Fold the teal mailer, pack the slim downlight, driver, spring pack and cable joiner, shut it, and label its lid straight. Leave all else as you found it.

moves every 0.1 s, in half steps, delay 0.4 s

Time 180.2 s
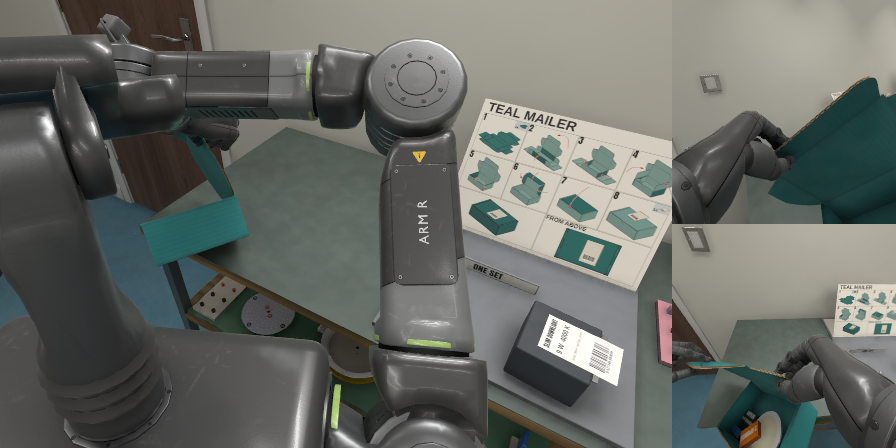C540 R449585399466582545578498562000t513539624i523550625m503553625r490543556l478542551e523546347 L419601441575566500450556434002t515464625i524448626m506446626r490460566l478461559e366614356

Lm499512492r500500497l501499497
R503502499 L504496498i495517493m500512493r500500497
R511500502501496503500 L507492497502496501500l501500498e491496495
R520500505502492504500 L512488496503494502500r500500497l500500498
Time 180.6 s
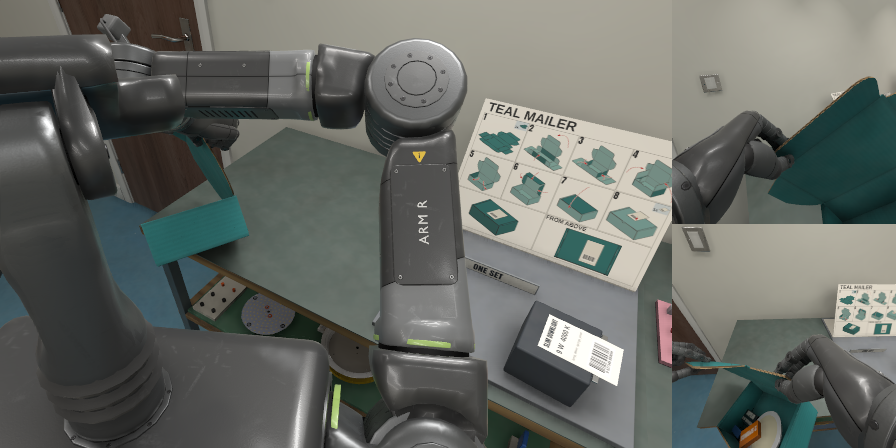C540 R449585399466582545578498562000t513539624i523550625m503553625r490543556l478542551e523546347 L419601441575566500450556434000t515461624i523449626m505449625r490460565l479461558e366614356

R531500507504490505500 L516486496504492505500
R538500506507490504500 L521486496506490506500t505470486r500499497l500500498
R543498510507488504500 L524484496506486506500
R549498511507486504500 L525484494509486505500i496517492r500499497l500499498
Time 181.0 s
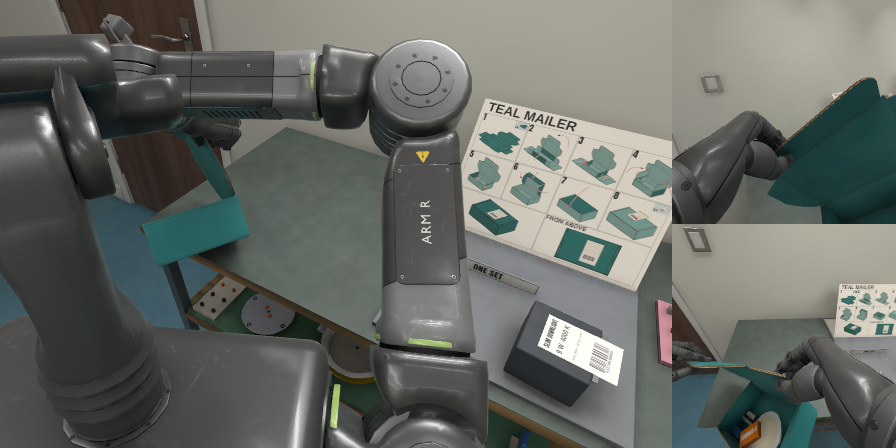C540 R450585400464582545577498564000t513539624i523550625m503552625r490543556l478542551e524546347 L420600441575566502451556433000t515462624i523450626m502450624r490460562l479460555e366614356

R555500514508484507500 L530482492509484505500
R559502514508482507500e582524488 L533482492508482507500
R563504515508482507500e587526482 L538484490509482508500t504470486r500499499l500499499
R567506517509480508500e591538480 L541484490509480508500
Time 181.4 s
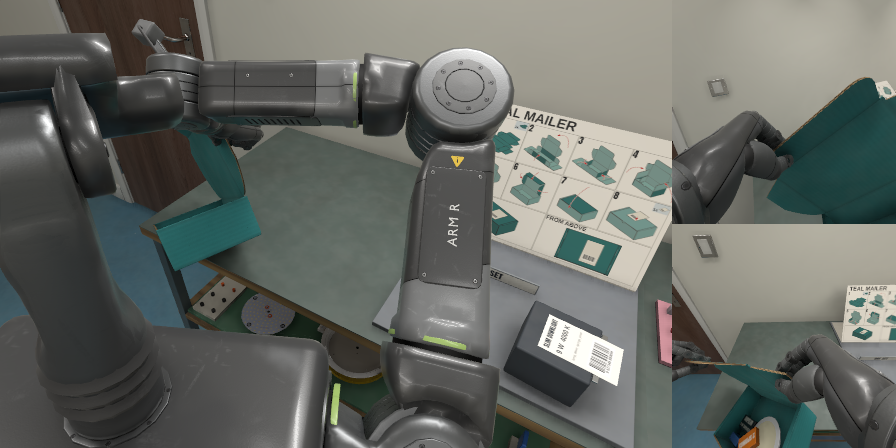C540 R458585402459579545572498569000t513539624i523550625m503551624r490543556l478542551e535548348 L423598441572569510455557431000t514462624i522450626m502450624r490460559l478460553e363614354

R569510520510478511500e593548477 L544484489510480511500
R573514523510478511500e592554471 L545486487510478511500t503470486r500499499
R573514525510478511500e592556464 L548486487510478511500
R573518525510476511500e585560460 L551490484510478511500
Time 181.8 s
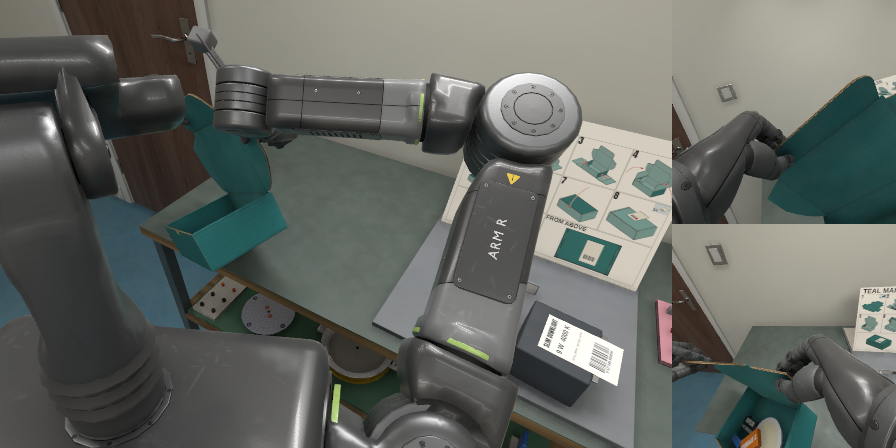C540 R469586405449574544563497578000t513539624i523550625m503551624r490543556l478542551e552552345 L430595440566571523460559430000t515462624i525450626m502450624r490459557l478458552e360614352

R572520527509476512500 L551490484509478512500
R570522528509476512500 L552492482508476514500
R567524528506474513500 L551494481508476514500
R561526527506474513500 L549496480508476514500i493518491r500499500
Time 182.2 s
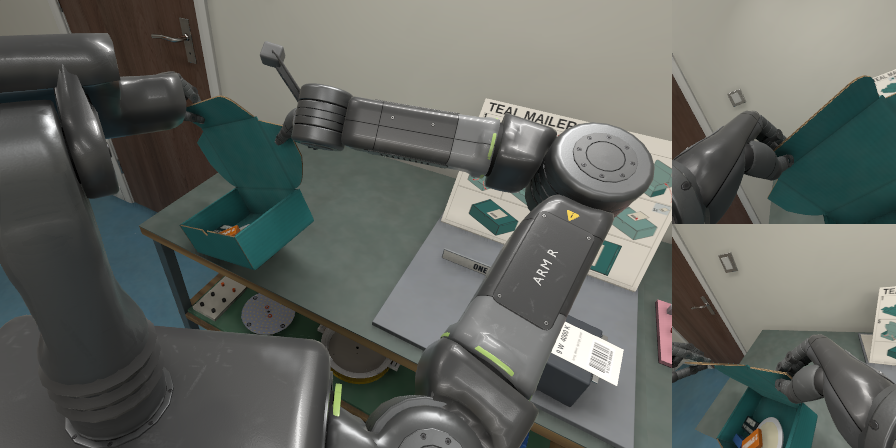C540 R483589410437567540550496586000t513539624i523550625m503551624r490543556l478542551e571563339 L438593439556574537467561428000t515462624i525450626m502450624r490458556l478458551e359611351

R556528527508476514500 L546500481506476513500
R550530525507476516500 L545502480506474513500
R545532527505476515500 L542504481505476515500e547494530
R539530528506476513500 L537506480503476514500e547490530
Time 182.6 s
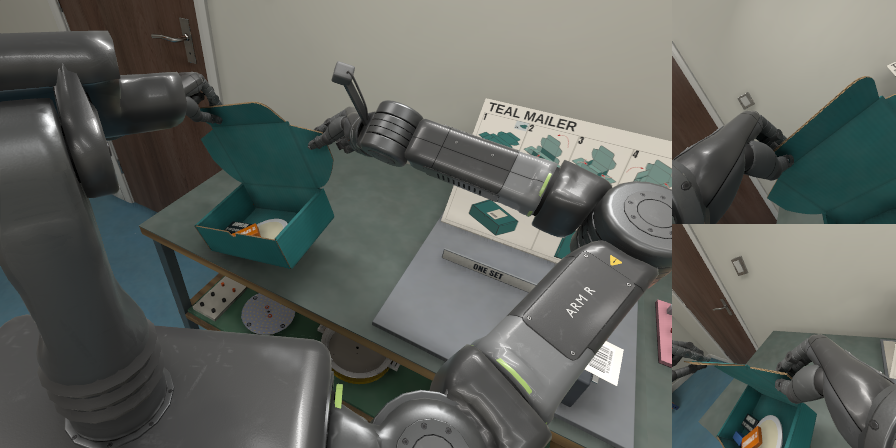C540 R497594416426559531535495594000t513539624i523550625m503552624r490543556l478542551e585575331 L447592436542576550474563427000t515462624i525450626m502450624r490458556l478458551e363610355

R533532527506478513500 L534510478502478515500
R528530524504478512500 L529510478502478515500
R520530521504478512500 L526512480501480514500
R516530519504480512500 L522512483500480512500
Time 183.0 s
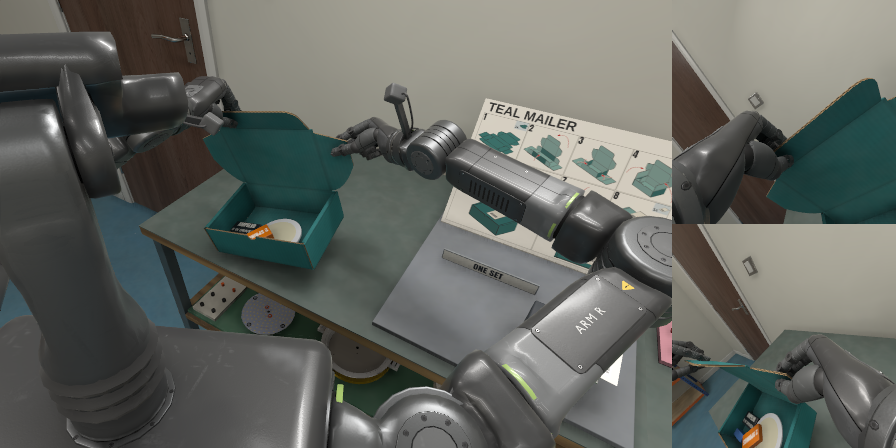C540 R507601421416550519519495598000t513539624i523550625m503552624r490543556l478542551e590583326 L455592433526576559481564426000t514462624i525450625m502450624r490457556l478458551e372610361

R513530517502482513500 L521514485500482512500
R511528516501484510500 L520514486500482512500t502469485i493519490m503512493
R507526516501484510500 L516514489498484511500
R507526516501486510500e472530527 L515514490499486509500m502511494
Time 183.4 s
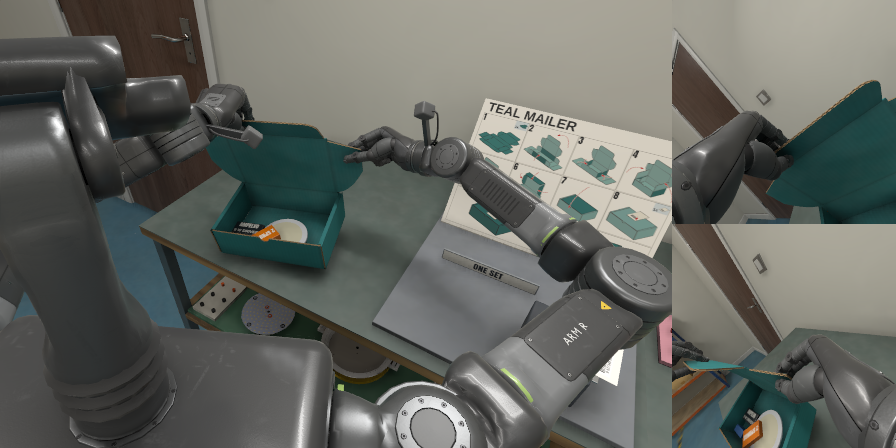C540 R512608427410542508505493600000t512539624i523549625m503552625r490543556l478542551e590597328 L461594430510577563486564425000t514462624i525451625m502450624r490457556l478458551e381608366

R505524515500486507500e470524526 L514512492499488509500i494519491m500508496
R502520513500488504500 L511510493500490507500m499506498
R501518510500492504500 L509508493499492506500m498505498
R500516507500494504500 L508508495500494504500t503469485m499507497
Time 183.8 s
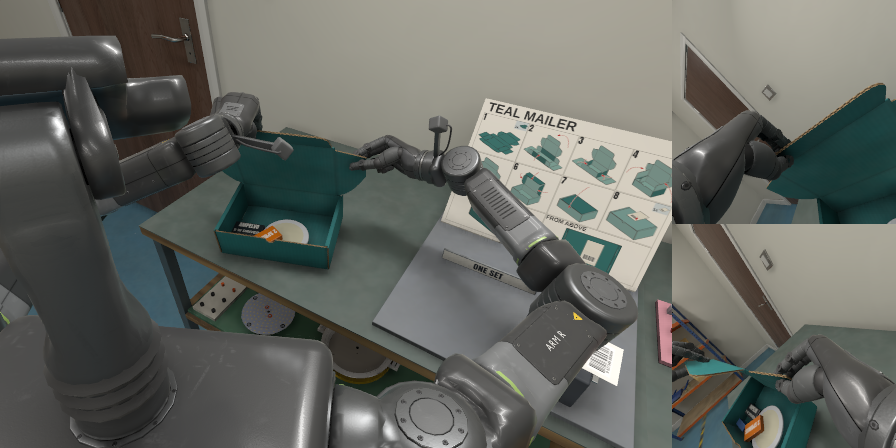C540 R515614430406535498494492600000t512538624i523549625m503553625r490543556l478542551e585608332 L465597428496577564490564423000t514462624i524451625m506450624r490457556l478458551e390607369

hold
Lt504469485m500508496
hold
hold
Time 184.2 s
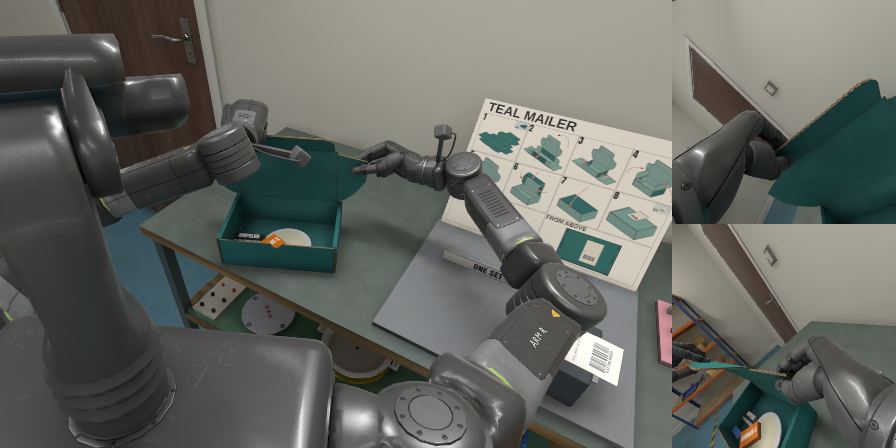C540 R516618433405531491488491599000t513539624i523549625m503552624r490543556l478542551e580613336 L467600427488576563493563423000t514462624i523450626m506449625r490457556l478458551e396606370

L501500498t502481492i497512495m499505497
L501500498500500500500t500497499i500502499m499501499
Lt500501500i500499500m500499500
L504498498t500501500i500499500m500498500
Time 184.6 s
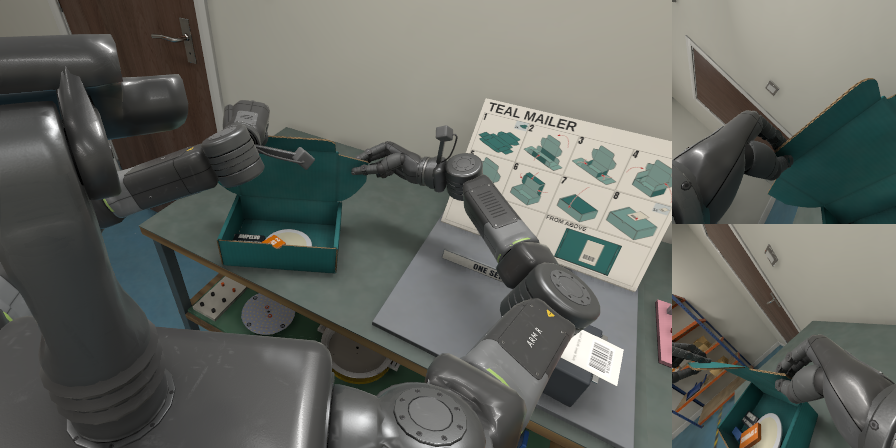C540 R516618433405529490487491599000t513538624i523549625m503552624r490543556l478542551e579614337 L467600426487576564494563423000t514462624i523450626m507450625r490457556l478458551e397606370

Lt500501500i500498500m500498500
L499496497t500502500i500498500m500497500
L494492494503504495500t501507500i499491500m500492501r500501502l500501502
Rt502532484m502488494 L493490489506508490500t501511500i499481500m500487500r500503504l500501503
L492488486507510488500t501511500i500485499m500486500r500502506l501502505
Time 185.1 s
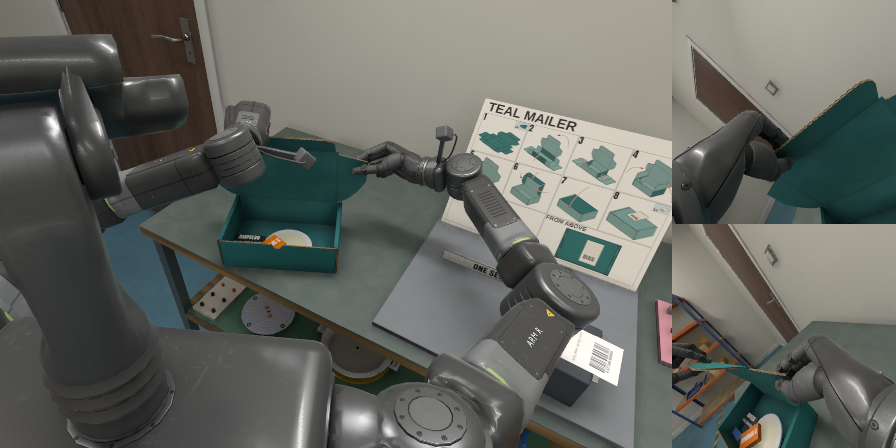C540 R516618433405529490487491599000t513538624i523550625m503552624r490543556l478542551e579614338 L467600426487576564494563423002t513464624i524448626m506448625r490457556l478458551e398606370

L495488485506510485500t501506500l501501503
L494486487506510485500r500500503l500500503
L494488487505510487500r500500502l500500502
L493492491r500500502
